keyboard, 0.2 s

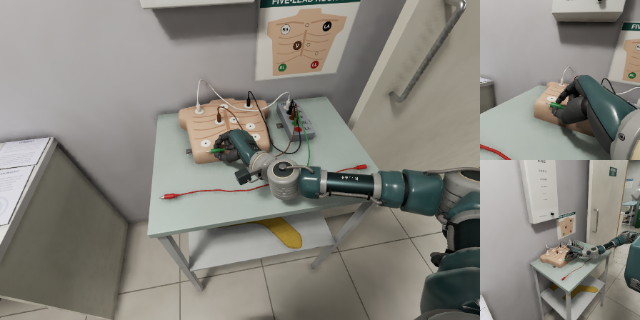R -63 466 427, -69 64 33, -14 -57 81, 1, tips 17 35 124, 16 58 125, 7 45 66, -10 42 59, -21 40 53. Base. Head -10 50. Camera 528, 0 77 64, 100 0 0

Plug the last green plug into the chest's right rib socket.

> f1 w3 x1 middle 0 -1 1 little 0 0 1
